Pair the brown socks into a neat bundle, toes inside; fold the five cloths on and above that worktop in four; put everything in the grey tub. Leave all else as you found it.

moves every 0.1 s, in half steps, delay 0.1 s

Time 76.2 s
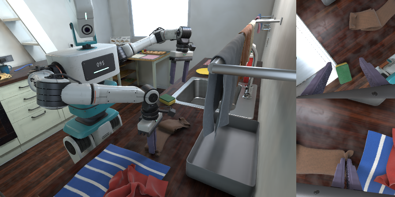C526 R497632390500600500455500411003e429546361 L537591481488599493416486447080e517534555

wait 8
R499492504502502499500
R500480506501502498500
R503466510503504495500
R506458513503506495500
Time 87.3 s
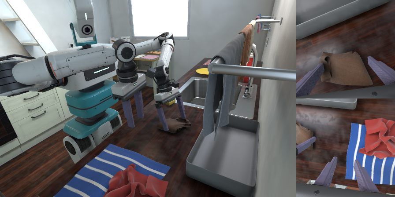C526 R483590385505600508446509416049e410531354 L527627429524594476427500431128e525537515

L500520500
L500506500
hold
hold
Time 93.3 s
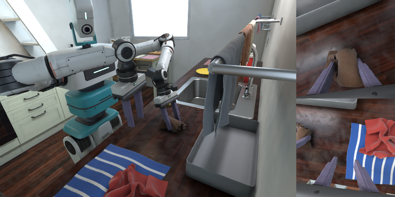C526 R483590386505600508446509416049e410531354 L526630431525594476428501431061e525538515

L498504501499500502497
hold
L498506501499500502497
hold
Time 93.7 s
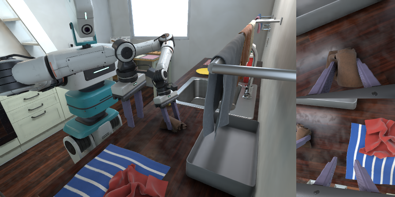C526 R483590386505600508446509416049e410531354 L526630431525594475428501431055e525538515

L498506501501500502497
hold
hold
L498506501499500502497
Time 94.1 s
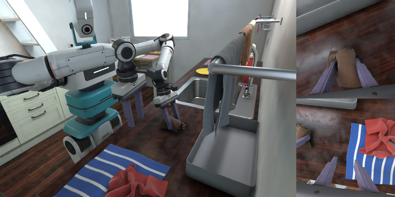C526 R483590386505600508446509416049e410531354 L526630431525594475428501431053e525538515

hold
L498506501501502502497
hold
L498506501501500502497
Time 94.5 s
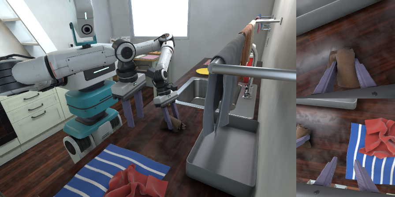C526 R483590386505600508446509416049e410531354 L526630431525594475427501431047e525539515

hold
hold
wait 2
L498506501499500502497
L498506501499500502508
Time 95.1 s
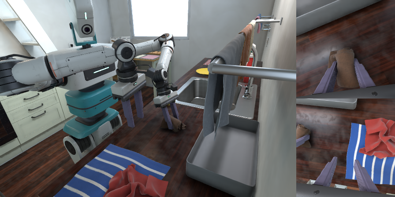C526 R483590386505600508446509416049e410531354 L526630431525594475427501431042e525538515

L498506501501500502497
hold
hold
L498504501501500502508
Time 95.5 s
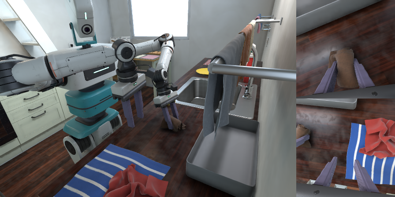C526 R483590385505600508446509416049e410531354 L526630430525594475427501431043e525539515

L498504501501500502497
hold
hold
L501506502499500502508
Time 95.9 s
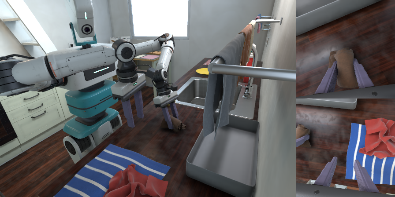C526 R483590385505600508446509416049e410531354 L526630430524594476427501431037e525538515

L501506502499500502497
hold
hold
hold
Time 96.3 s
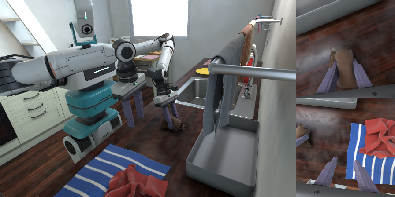C526 R483590385505600508446509416049e410531354 L526630430524594475427500431040e525539515

hold
hold
L498506501501500502497
L498506501501500502508
L498506501501500502497
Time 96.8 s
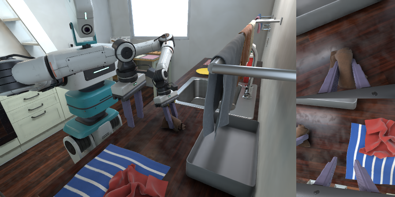C526 R483590386505600508446509416049e410531354 L526630430524594475427500431032e525539515

hold
hold
hold
L500506500501500502497
hold
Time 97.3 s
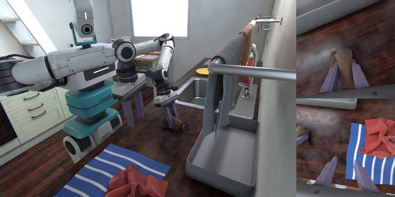C526 R483590386505600508446509416049e410531354 L526630430524594475427500431030e525539515

L498506501500500500497
hold
hold
hold
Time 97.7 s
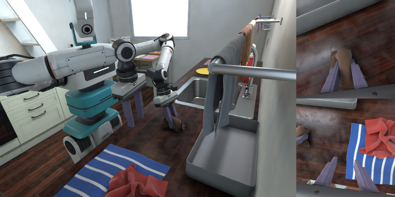C526 R483590386505600508446509416049e410531354 L526630430525594475427501431027e525539515

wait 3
L500488500
L500470500
L504450499501500502497
L506438498501500502496
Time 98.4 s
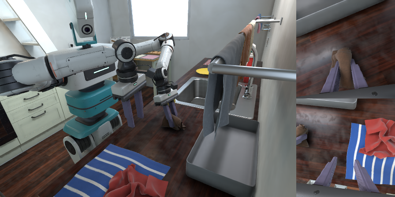C526 R483591385505600508446509416049e410531354 L526627430524594475427501431027e525537516

L511434495500500500508
L515436494
L524440489497494497497e491472505
L537444484495490495500e491476496
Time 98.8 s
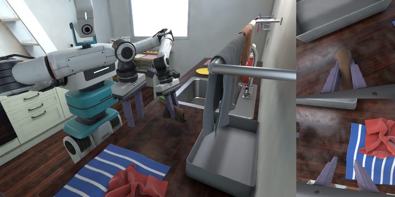C526 R483590385505600508446509416049e410531354 L528613430524594475427500431024e524532518

L551448475495490495500e493484491
L562454470495490495500e494488485
L572462468494490493500
L574470467494490493500
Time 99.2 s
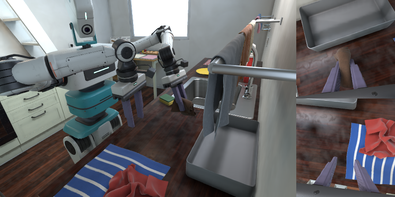C526 R483590385505600508446509416049e410531354 L539602425529592474433500426023e522527516

L570482468496490493500
L568492467496492493500
L565500465495494495500
L563504464495494495500
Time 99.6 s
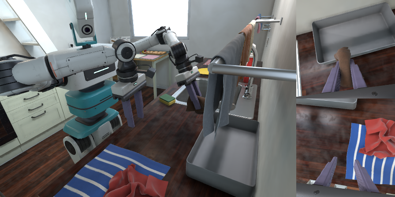C526 R483590385505600508446509416049e410531354 L554597418535590473438500422023e521529510

L562510462496494495500
L562516460496494495500
L558520463496496495500
L553522465496496495500
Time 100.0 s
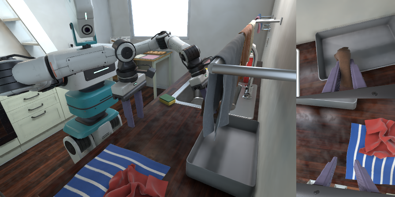C526 R483590385505600507446509416049e410531354 L568599409538588472441500419023e521535500

L544522471
L532518479499498496500
L515510488
L505502495498498499500
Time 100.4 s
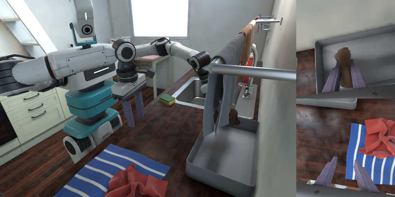C526 R483590385505600508446509416049e410531354 L578604403541587472443500418023e518542490

hold
hold
hold
hold
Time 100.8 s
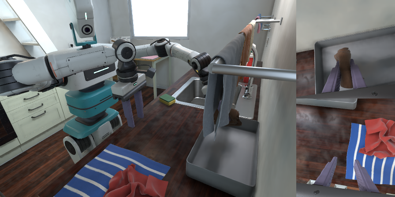C526 R483590385505600508446509416049e410531354 L579604403541587472443500417023e518542489

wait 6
L500512500
L500524500
L502538501
L504544501
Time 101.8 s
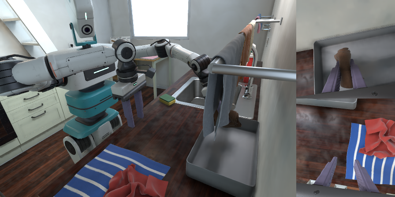C526 R483590385505600508446509416049e410531354 L579607403541587472444500417023e518543489

L505546505
L505544505
L506540507
L509536510
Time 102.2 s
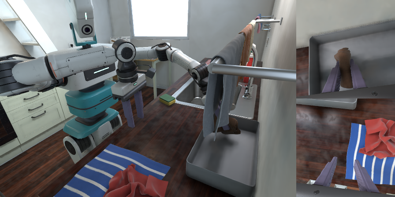C526 R483590385505600508446509416049e410531354 L580617403541587472444500417023e519548489

L514532519
L516528527
L519524532
L522520533
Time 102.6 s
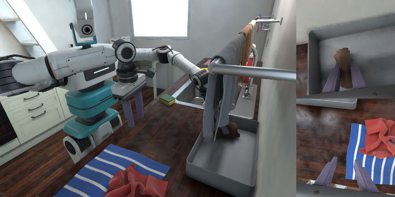C526 R483590385505600508446509416049e410531354 L582624407541587472444500417023e521552492

L518514528
L512508520500500500509
L505504511
hold
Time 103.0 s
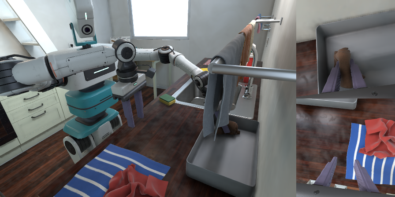C526 R483590385505600508446509416049e410531354 L586627413541586471443500418023e523553497

hold
L500500500500500500509
L499500498
L499500498500500500510
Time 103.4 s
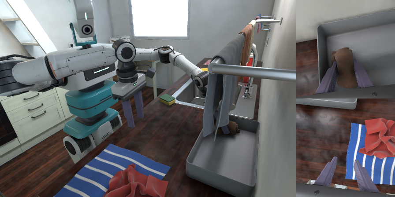C526 R483590385505600508446509416049e410531354 L586628414541586471443500418042e523553497

hold
L499500498500500500508
L499500496
hold
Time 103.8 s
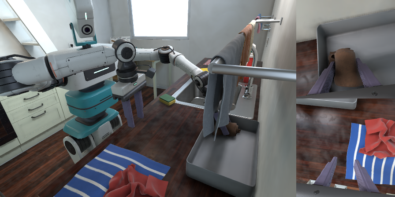C526 R483590385505600508446509416049e410531354 L586628414541586471443500418060e523553497

L498500499
L498500499
hold
L499500498500500500503
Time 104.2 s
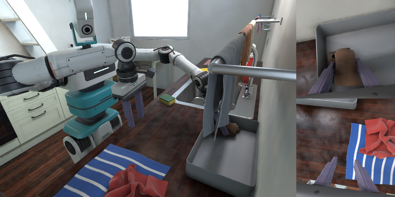C526 R483590385505600508446509416049e410531354 L586628413541586471443500418060e523553497

hold
hold
hold
L500500500500500500497
hold
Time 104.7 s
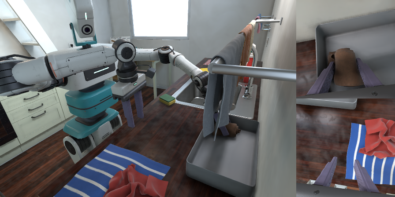C526 R483590385505600508446509416049e410531354 L586628413542586471443500418063e522553496

hold
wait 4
L499500498500500500514
L498500494500500500516
L496500493
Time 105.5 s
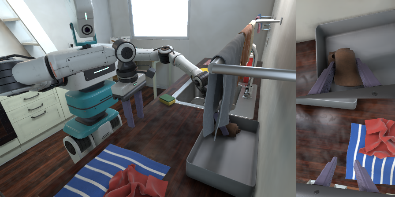C526 R483590385505600508446509416049e410531354 L586627413542586472443500418060e522553496

L496500493
hold
hold
hold
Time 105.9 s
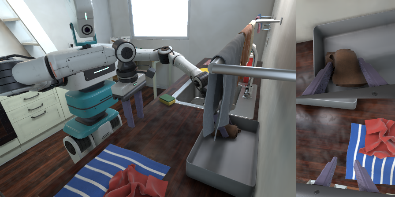C526 R483590385505600508446509416049e410531354 L585627411542586472443500418076e522553495

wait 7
R507504488498500499497 L496490501
R516510475496502499490 L491480505
R525516462495502497500 L488470510e506470513
R529520455495502497482 L486464510
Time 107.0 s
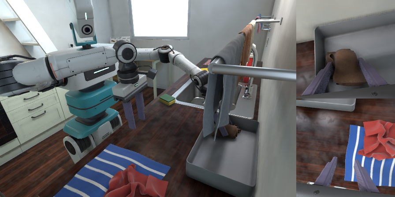C526 R485591383505600506446508416049e410532354 L584625412542586471443500418076e522551497

R531524448493504496500 L482454511
R535530445493504496490 L481450514
R536536442492502494500 L481444515
R537540440490502494490 L481442515
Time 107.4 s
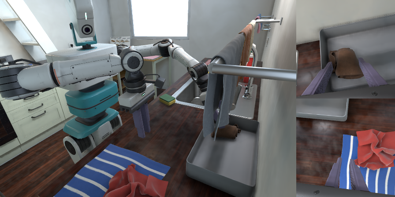C526 R492597372508600502444506417021e413535355 L580616414542586471443500418076e523543502

R535544439490502494500 L481438514
R534546441490502494489e518516503 L481436514501500502500
R531546448490502494500 L477446515
R526542458490502494500 L473462516501500502493
